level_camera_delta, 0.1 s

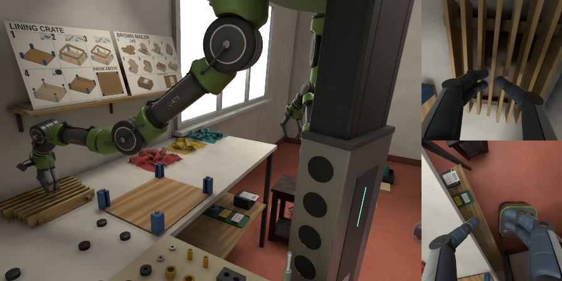R 410 377 1278, 0 100 0, 70 0 -72, 44, tips 0 -31 146, 12 30 146, -12 30 146. L -583 489 886, 7 100 -5, -85 9 52, 12, tips 0 15 145, 12 -14 147, -12 -14 147. Base. Camera 553, 1 31 95, 100 -2 0

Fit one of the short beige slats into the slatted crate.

R500500500500500500501t500500500i500501500m500501500 L500519500500500500501t500499501i500500500m500500500
